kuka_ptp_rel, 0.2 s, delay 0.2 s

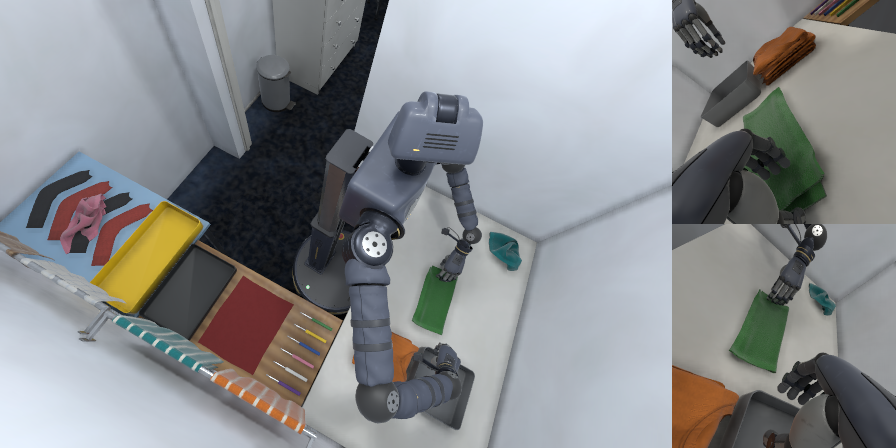R joints 80 58 -117 90 119 -34 -74, 486 -281 962, 8 -11 -99, 14 99 -10, 44, tips 15 17 124, 21 76 125, 4 77 125, -12 77 121, -28 79 109. L joints 24 33 -59 78 81 -44 -66, 422 98 818, 0 -8 -100, -14 99 -7, 48, tips 15 -15 124, 21 -79 126, 4 -79 125, -12 -79 122, -28 -80 110. Torso joints 890. Base. Camera 48 -497 2085, -10 38 -92, 85 51 12

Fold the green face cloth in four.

R: PTP_REL {A1 -0.09, A2 0.06, A3 0.17, A4 -0.05, A5 0.12, A6 -0.18, A7 -0.53}
R: GRIP(44.4)
L: PTP_REL {A1 -0.02, A2 0.00, A3 -0.02, A4 0.09, A5 -0.13, A6 0.03, A7 0.13}
L: GRIP(48.4)
